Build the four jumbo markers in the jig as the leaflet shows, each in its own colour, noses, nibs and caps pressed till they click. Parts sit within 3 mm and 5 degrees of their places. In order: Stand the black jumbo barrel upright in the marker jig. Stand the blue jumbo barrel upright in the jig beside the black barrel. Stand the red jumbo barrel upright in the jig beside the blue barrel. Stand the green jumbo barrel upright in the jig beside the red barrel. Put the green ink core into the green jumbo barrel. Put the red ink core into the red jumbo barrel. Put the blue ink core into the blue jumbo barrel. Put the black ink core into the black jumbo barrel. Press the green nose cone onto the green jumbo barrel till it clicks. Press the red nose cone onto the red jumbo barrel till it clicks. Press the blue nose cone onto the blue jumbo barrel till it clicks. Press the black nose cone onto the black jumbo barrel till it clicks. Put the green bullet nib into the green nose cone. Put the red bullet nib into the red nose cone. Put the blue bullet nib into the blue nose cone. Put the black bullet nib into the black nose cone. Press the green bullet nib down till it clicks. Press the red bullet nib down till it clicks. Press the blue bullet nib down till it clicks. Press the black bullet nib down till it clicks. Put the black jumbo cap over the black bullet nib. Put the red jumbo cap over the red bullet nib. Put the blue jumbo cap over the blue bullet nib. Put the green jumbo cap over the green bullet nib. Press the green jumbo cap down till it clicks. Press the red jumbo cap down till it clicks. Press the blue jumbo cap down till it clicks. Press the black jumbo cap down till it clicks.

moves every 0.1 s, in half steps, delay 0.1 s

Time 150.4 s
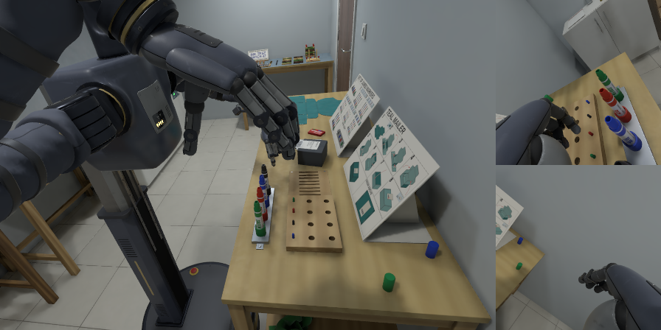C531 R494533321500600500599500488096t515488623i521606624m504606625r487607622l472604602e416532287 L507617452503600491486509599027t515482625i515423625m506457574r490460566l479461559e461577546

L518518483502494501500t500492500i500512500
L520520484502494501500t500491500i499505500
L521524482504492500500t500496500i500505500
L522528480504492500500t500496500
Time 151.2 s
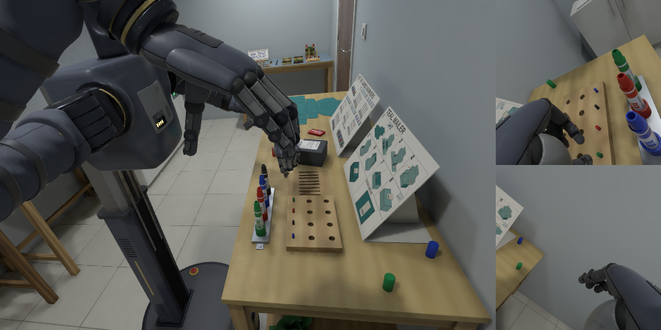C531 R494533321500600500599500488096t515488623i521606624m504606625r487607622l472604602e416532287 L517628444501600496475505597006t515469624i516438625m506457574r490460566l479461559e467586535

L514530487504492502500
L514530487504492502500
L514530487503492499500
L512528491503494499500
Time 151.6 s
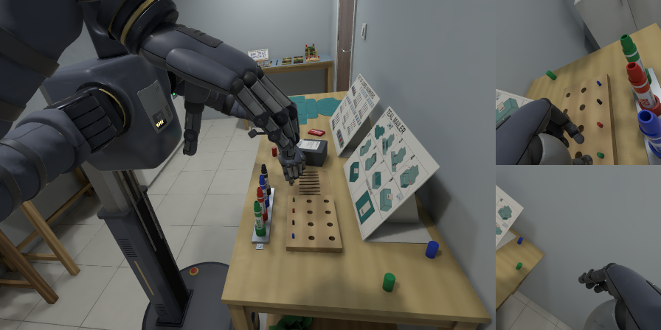C531 R494533321500600500599500488096t515488623i521606624m504606625r487607622l472604602e416532287 L521635441500600498469502595007t515469625i516438626m506457574r490460566l478461559e469590530

L507524495502496501500
L504522497500496500500
L504520497500496500500
L504518497502496501500
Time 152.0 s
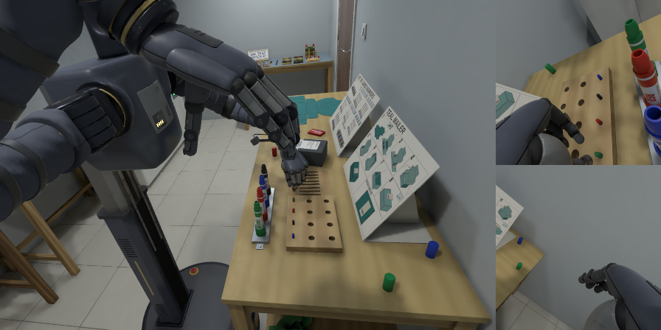C531 R494533321500600500599500488096t515488623i521606624m504606625r487607622l472604602e416532287 L522640440500600499466501594007t515469625i516438626m506457574r490460566l478461559e469592528

L504516497
L503512499
L501508498500498500500
L498508499
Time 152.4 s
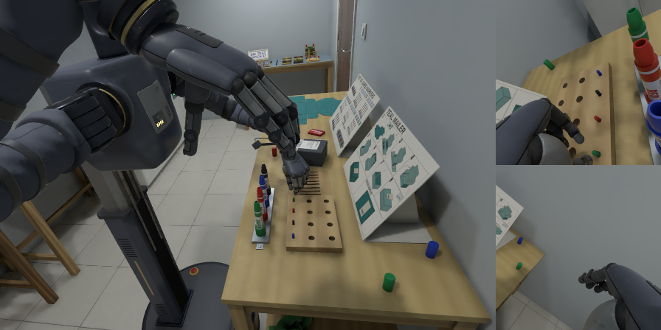C531 R494533321500600500599500488096t515488623i521606624m504606625r487607622l472604602e416532287 L523644440500600500464500593007t515469625i516438626m506457574r490460566l478461559e469593526

L498508499
hold
L500502500
hold
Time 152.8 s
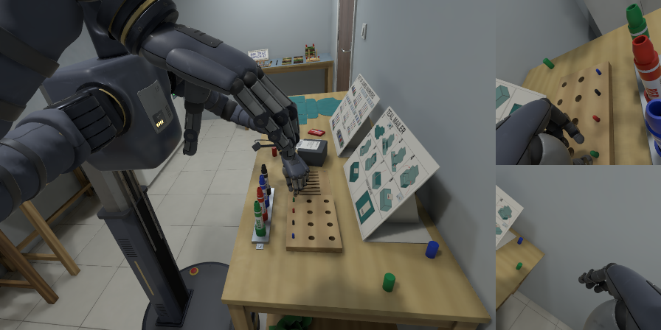C531 R494533321500600500599500488096t515488623i521606624m504606625r487607622l472604602e416532287 L523645439500600500464500593007t515469625i516438626m506457574r490460566l478461559e468594526

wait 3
L500506500
L500516500
L499526502
L499530502
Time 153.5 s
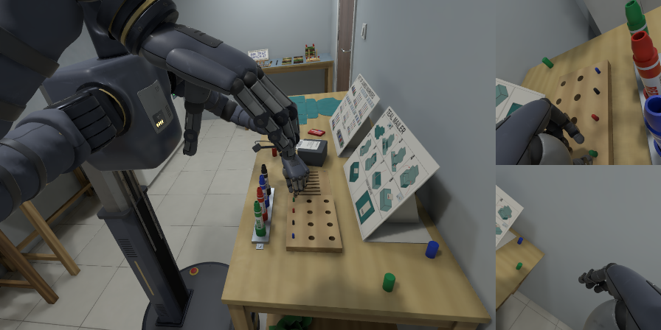C531 R494533321500600500599500488096t515488623i521606624m504606625r487607622l472604602e416532287 L523647439500600500464500593007t515469625i516438626m506457574r490460566l478461559e468595525

L502526501
L502518501t500495500i500505500
L500508500
L498504499t500495500i501506500
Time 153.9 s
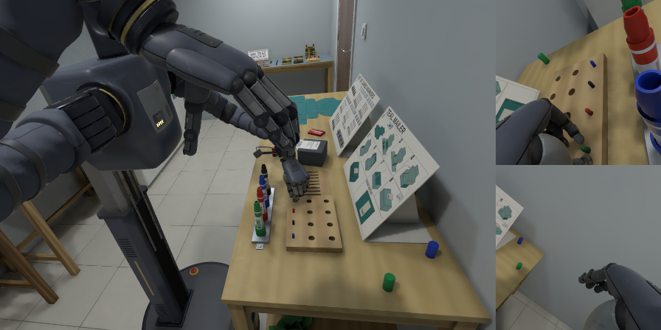C531 R494533321500600500599500488096t515488623i521606624m504606625r487607622l472604602e416532287 L523653440500600500464500593006t515469625i515438626m506457574r490460566l478461559e467596524

Lt500495500i501506500
L500500500t500495500i501506500
Lt500498499i500503499
Lt501494497i501506497m500499499r500500499
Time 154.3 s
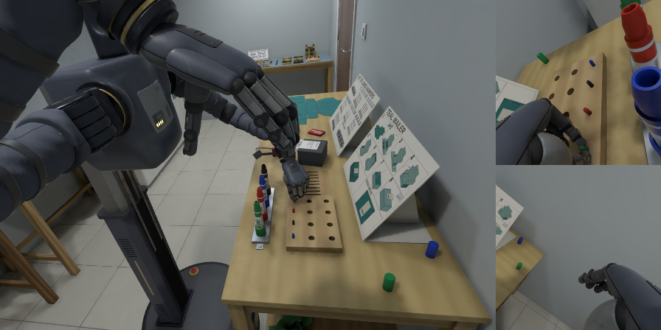C531 R494533321500600500599500488096t515488623i521606624m504606625r487607622l472604602e416532287 L523653440500600500464500593000t515464625i516443626m506457574r490460566l478461559e467596524

Lt501490496i502510496m500500497r501500497l501500497
L500490500t501488496i502511496
L500478500i502511496m500500497r500500497
L500460500m500500497r500500497l501499497
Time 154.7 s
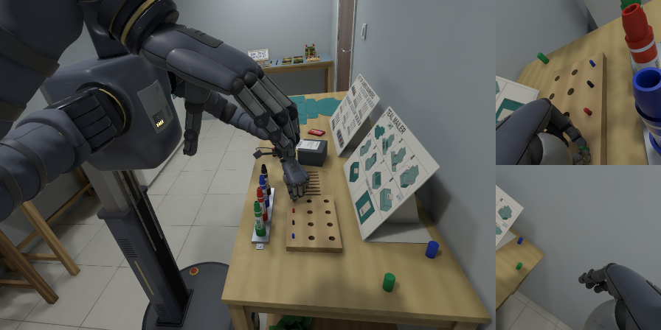C531 R494533321500600500599500488096t515488623i521606624m504606625r487607622l472604602e416532287 L523652439500600500464500593000t515463624i517445626m506457572r490460564l479461557e467596524

L496442498m500500497r500500497
L490428490m500500497r500500497
L477420479498500499500m500500497r500500497l500500498
L466420466
